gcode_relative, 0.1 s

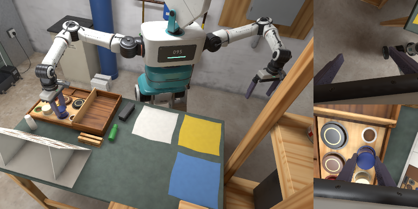R 199 -633 63, 0 0 -100, 90 -45 0, 47. L 341 452 152, 0 0 -100, 0 -100 0, 128. Base. Camera 996 -343 898, -66 20 -73, 22 97 7

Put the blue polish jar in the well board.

T1 G91 G1 X0.8 Y-0.1 Z-3.8 A0.0 B0.0 C0.0 S41.7
